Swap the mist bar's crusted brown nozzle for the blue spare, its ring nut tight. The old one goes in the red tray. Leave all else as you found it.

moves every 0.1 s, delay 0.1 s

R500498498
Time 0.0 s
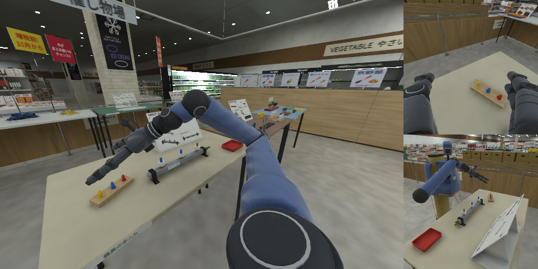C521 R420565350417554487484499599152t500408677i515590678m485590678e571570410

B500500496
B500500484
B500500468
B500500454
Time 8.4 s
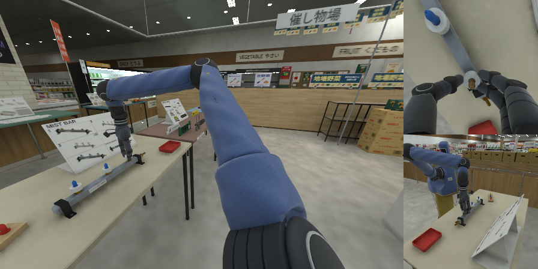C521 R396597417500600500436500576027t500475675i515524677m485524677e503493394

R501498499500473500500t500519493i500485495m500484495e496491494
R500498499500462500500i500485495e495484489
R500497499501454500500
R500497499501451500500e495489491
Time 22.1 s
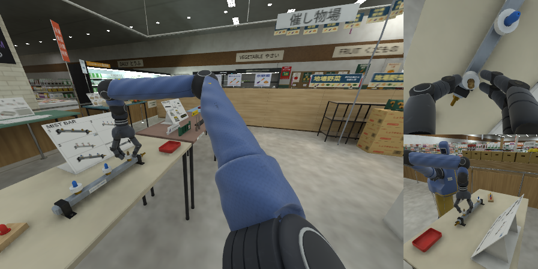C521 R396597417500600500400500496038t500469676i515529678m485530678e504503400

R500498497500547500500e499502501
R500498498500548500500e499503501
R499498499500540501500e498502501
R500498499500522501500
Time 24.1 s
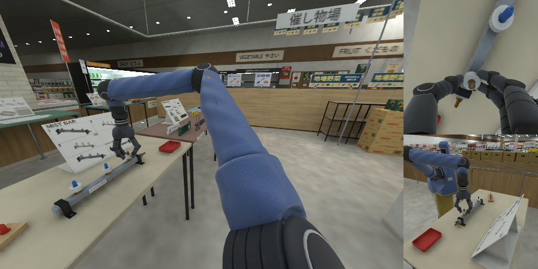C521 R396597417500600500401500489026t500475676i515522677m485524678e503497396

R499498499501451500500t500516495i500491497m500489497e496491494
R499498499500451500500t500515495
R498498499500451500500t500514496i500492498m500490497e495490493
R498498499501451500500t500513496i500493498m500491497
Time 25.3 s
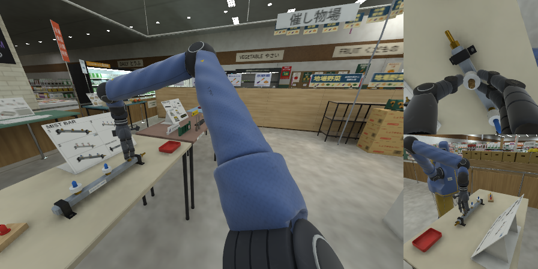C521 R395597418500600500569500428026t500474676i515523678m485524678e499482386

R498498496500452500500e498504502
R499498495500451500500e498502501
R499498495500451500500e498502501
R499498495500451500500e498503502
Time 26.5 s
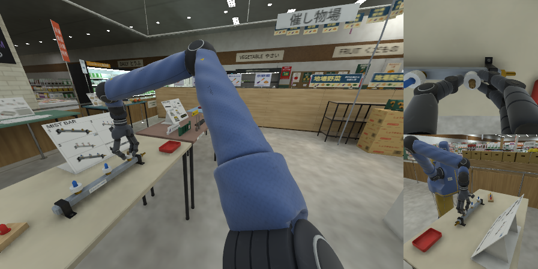C521 R395596417500600500536499593026t500475676i515523678m485525678e499481385

hold
R501498497500502500500t500506498i500496498m500495498e499507505
R501498497500503500500t500501500i500499500m500499500e500511508
R501498498499506500500t500499500i500501500m500501500e500512509
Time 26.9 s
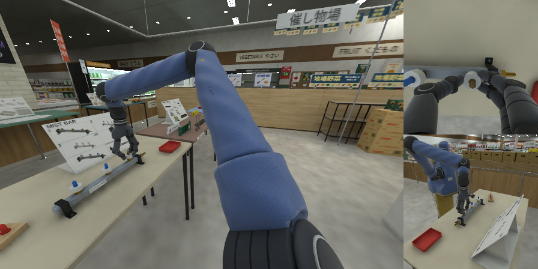C521 R395596417500600501536499593027t500475676i515524678m485526678e500482386

R501498498499510500500t500497500i500502500m500502500e499513509
R501499498500519500500t500496500i500503500m500503500
R500499498500529500500t500496500i500504500m500503500e497508505
R499498499500539500500
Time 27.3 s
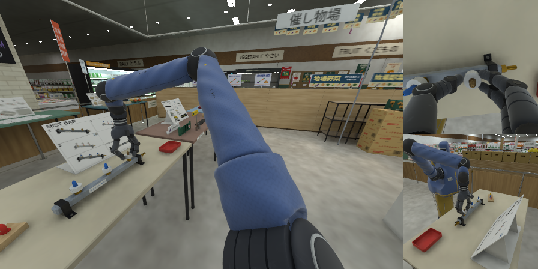C521 R395596417500600500556500583033t500472677i515527678m485528678e501486389

R499498499500547500500e497511507
R500499500500551500500
R500498500500550500500
R501498499500550500500
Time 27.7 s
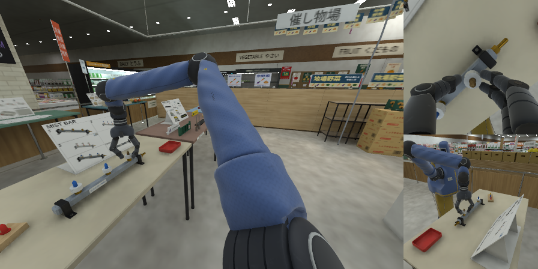C521 R395596417500600500596500528037t500470677i515529678m485530678e501489391

R500499499500551500500t500499500e499514508
R500499499500551500500
R500498499500550500500
R501498500500549500500e499512507
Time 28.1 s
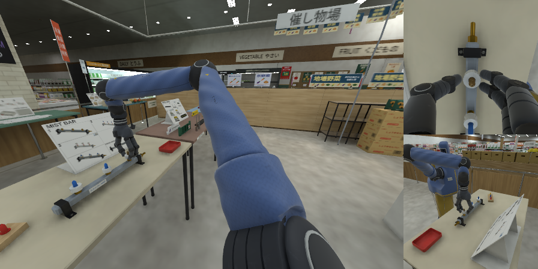C521 R395596417500600500589500455038t500469677i515529678m485530678e502494395

R502498500500548500500
R501498499500549500500
R501499499499548500500e499512506
R501499499499548500500
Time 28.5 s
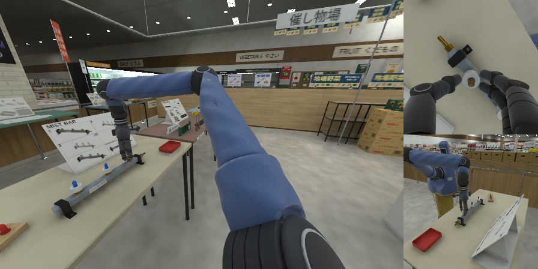C521 R395596418500600500536500407038t500469677i515529678m485530678e503499398

R501498498500548500500
R501498498500548500500e498507503
R501498498500549500500e498502501
R501498498500549500500e498502501
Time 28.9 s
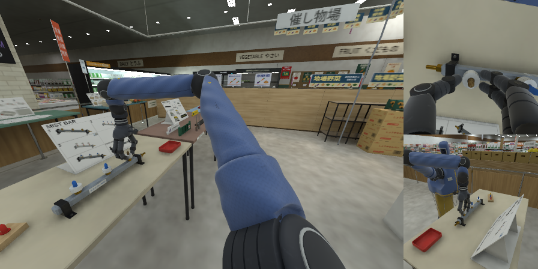C521 R395596418500600500466500406038t500469677i515529678m485530678e503502399

R502499498500548500500e499503501
R502499498500548500500e499502501
R501498498500549500500e498502501
R500498498499548500500e498503501
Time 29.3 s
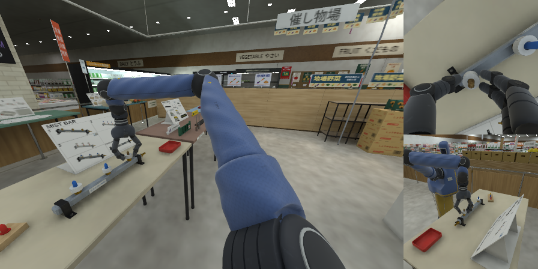C521 R396596417500600500412500453038t500469677i515529678m485530678e504502399

R500498498499549500500e498504501
R500498498500549500500e499502500
R500498497500548500500e499501500
R500498497500548500500e498502501
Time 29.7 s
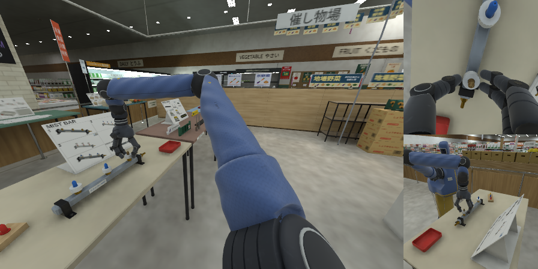C521 R396596417500600500403500524038t500469677i515529678m485530678e503502399

R500498498500546500500e498502501
R500499499500530500500
R500498499500511500500
hold
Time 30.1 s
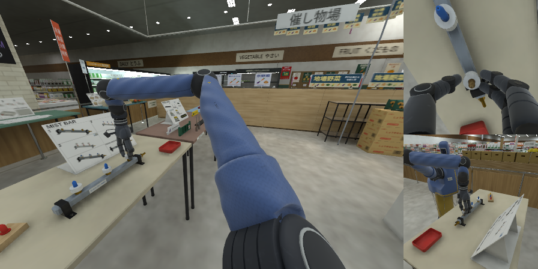C521 R396596417500600500429500570038t500469677i515529678m485530678e503502399

hold
R501498498501499501500t500504500i500496500m500496500e500498499
R501498498501498501500t500505500i500495500m500494500e501494497
R501498498500497500500t500505500i500495500
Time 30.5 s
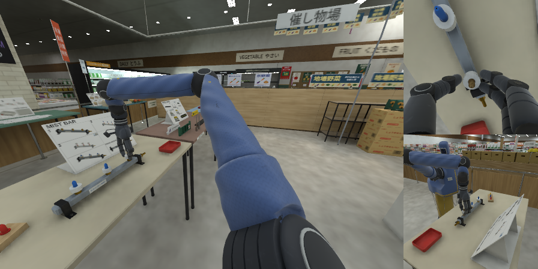C521 R396596417500600501429499570035t500470677i515528678m485528678e504501399

R500498498500497500500t500502499i500498499m500498499
R500499499500495500500t500507497i500495498m500494497
R500498499500491500500t500513495i500490497m500489496
R500498498500482500500t500511496i500492497m500490497
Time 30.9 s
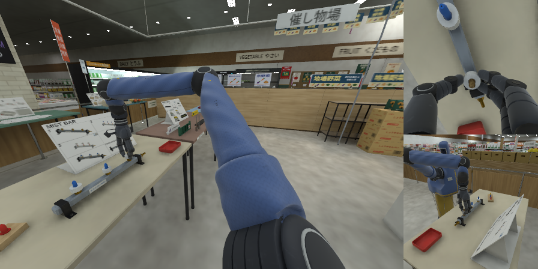C521 R396596417500600500424500565027t500475676i515524677m485525677e504500398

R500497498500472500500t500512496i500492497m500490497e499497498
R500497499500463500500t500512496i500492498m500489497
R500497499501456500500t500515495i500491497m500488496e498493496
R500497499501452500500t500517494i500489497m500487496
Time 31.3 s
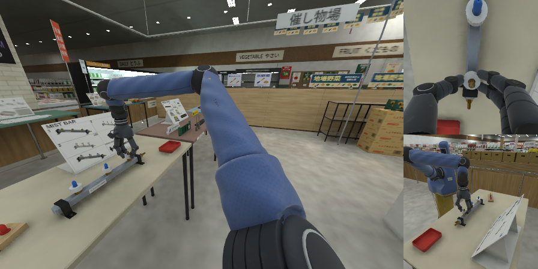C521 R396596417500600500403500525024t500476675i515522677m485524677e504498397

R500497499500451500500t500518493i500489496m500487496e497491494
R499497499500451500500m500486496
R499497499500451500500t500517494i500489497
R499497499500452500500e496491494
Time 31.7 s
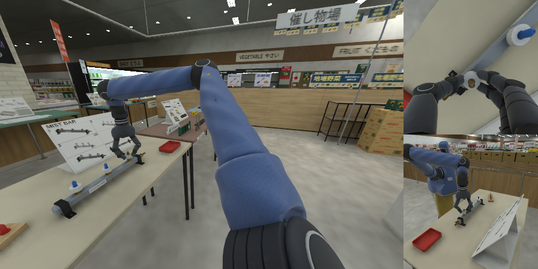C521 R396596417500600500411500453024t500476675i515521677m485523677e503494394

R499497498500452500500t500516494i500490497m500488496
R498497498501451501500t500515495i500491497e495489492
R498497498501451501500t500515495i500493497m500490497
R498497498500450500500t500514495m500491497e493489491
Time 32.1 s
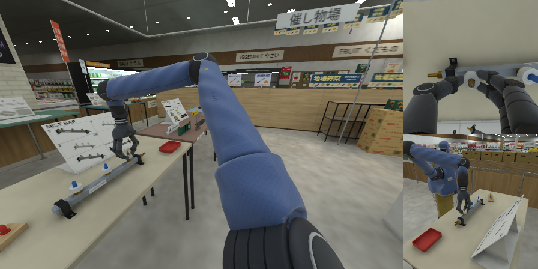C521 R396596418500600499464499407024t500475676i515521677m485523677e502489391

R498498498500450500500t500513496i500494498
R498497497500450500500m500492498e493488489
R498497497500451500500
R498497496501451500500e495496495
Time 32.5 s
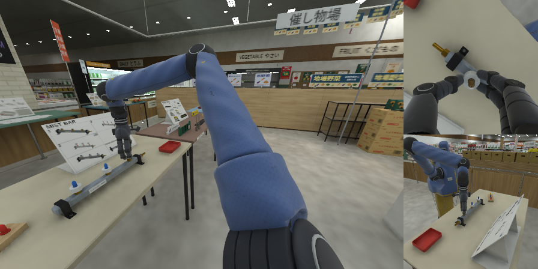C521 R395596418501600499537499407024t500475676i515521677m485523678e500483387

R498497496500451501500t500512496i500494498e498501500
R498497496500452501500t500511496m500493498e498502501
R499496496500452500500i500495498e497502501
R499496495501451500500e497502501
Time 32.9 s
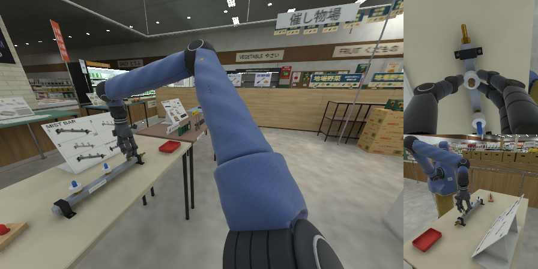C521 R395596418500600500589499455025t500475676i515522677m485523678e499481385

R499496495500452500500e497502501
R500495495500452500500e498502501
R500495495500452500500e498502501
R500495496500451500500e499502501
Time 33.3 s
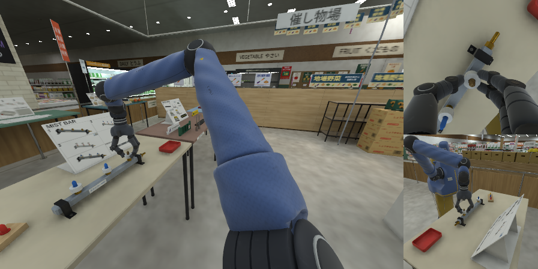C521 R395595417501600500597499526025t500476676i515523677m485524678e499481384

R500498497500451500500i500492498m500491497e498503502
R500499497500451500500e499503502
R501499498500452500500t500510496i500491497m500489496e500504502
R501499499500466500500
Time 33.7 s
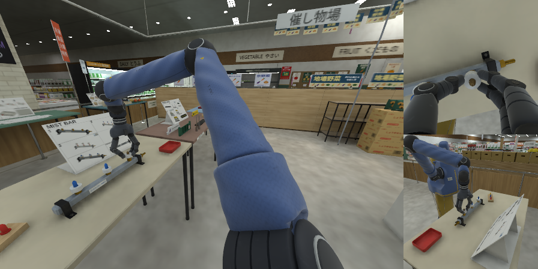C521 R395595417500600500555499584024t500477675i515523677m485524678e499480385

R501499499500486500500
Rt500512496i500491498
Rt500510497i500493499m500491498
Rt500509498i500494499m500492498
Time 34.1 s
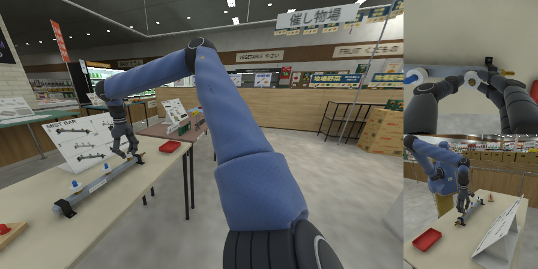C521 R395594417500600500535500594024t500476675i515522677m485524678e500480384

R500492498e500506505
R500482498t500509497e501508507
R501474498t500507497i500495498m500494498e501502503
R502470497500501500500
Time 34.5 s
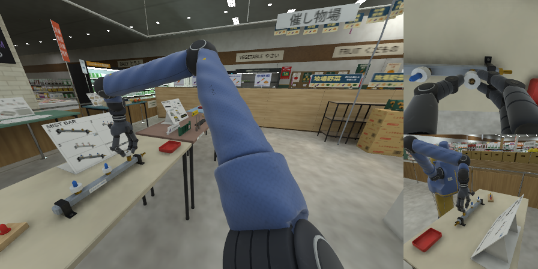C521 R395590417500600500536500593025t500476676i515522678m485524678e501481385

R517477492500510500500t500506498i500496499
R537490486500521500500
R548508484500526500500t500509497i500495498m500493498
R547525484500526499500t500510497i500493498m500491498
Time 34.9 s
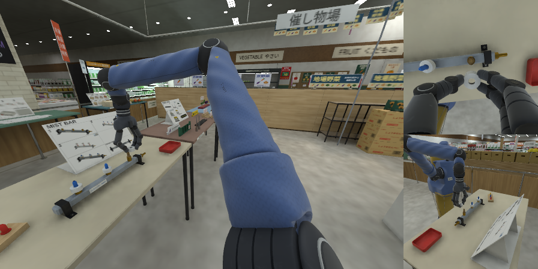C521 R406584413500600501554500584025t500476676i515523678m485524678e511480387

R533542487499519499500t500512496i500492497m500490497e527525519
R515553493499509499500e509527518
R504550496t500511496m500491497e498527517
R500538498500501500500t500509497i500494498m500492497e499532519
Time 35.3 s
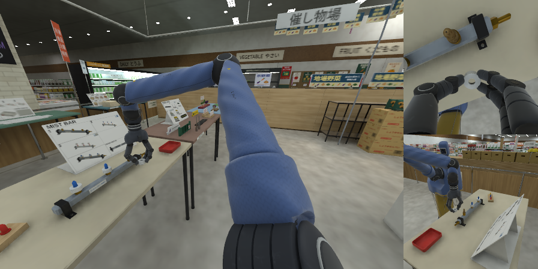C521 R417603409501600500572499570024t500476676i515522677m485524678e523489394

R501524498t500510497i500493498m500491497e501529516
R502515499t500508498i500495499m500493498
R501506499t500507498i500496499m500494498
hold
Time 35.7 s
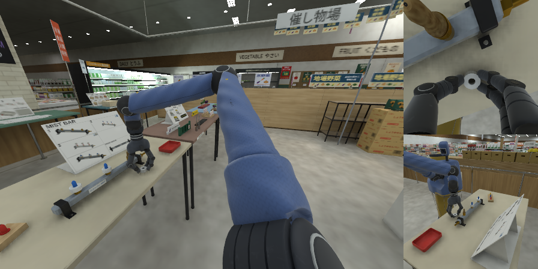C521 R417613409501600500572500569025t500476676i515522677m485524678e523499400

hold
Rt500506498
hold
Rt500503499i500498499m500497499
Rt500499500i500501500m500501500
Rt500498500i500502500m500502500
R500499498t500497500i500503500m500503500
